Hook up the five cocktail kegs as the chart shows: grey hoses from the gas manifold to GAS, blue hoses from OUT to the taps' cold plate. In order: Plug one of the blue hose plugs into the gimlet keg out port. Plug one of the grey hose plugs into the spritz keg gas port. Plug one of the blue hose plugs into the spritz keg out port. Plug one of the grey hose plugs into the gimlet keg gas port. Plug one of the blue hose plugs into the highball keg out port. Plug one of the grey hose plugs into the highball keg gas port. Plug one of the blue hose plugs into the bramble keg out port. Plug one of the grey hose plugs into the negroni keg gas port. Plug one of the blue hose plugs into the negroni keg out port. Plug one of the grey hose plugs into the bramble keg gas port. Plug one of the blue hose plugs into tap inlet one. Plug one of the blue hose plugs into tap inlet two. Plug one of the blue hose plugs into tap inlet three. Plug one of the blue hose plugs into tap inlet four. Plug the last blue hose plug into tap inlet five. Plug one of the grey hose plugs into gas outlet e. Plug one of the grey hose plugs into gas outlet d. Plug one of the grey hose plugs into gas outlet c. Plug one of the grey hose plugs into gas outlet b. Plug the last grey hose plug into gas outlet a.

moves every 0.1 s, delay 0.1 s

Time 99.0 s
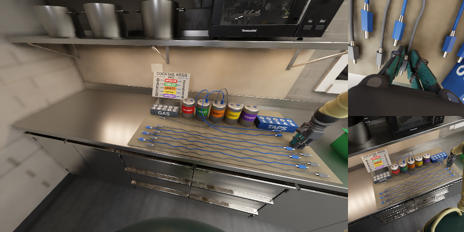C537 R691639370499600504524496597018e627502303

R477462506511510502500
R471464509513512503500
R468469510514512503500
R466473509513512504500
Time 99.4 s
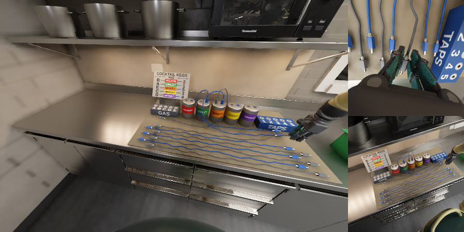C537 R680625373498597523540480589018e624489291

R464475510513512504500
R461476511514512504500
R460477510514513503500
R459478510513512504500
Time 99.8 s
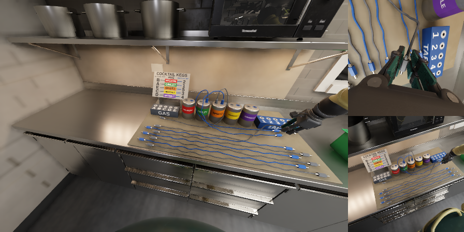C537 R664614378499590543557465574018e620479278

R457479511513512504500
R455480513514512503500
R452481513515512503500
R450481513515511503500
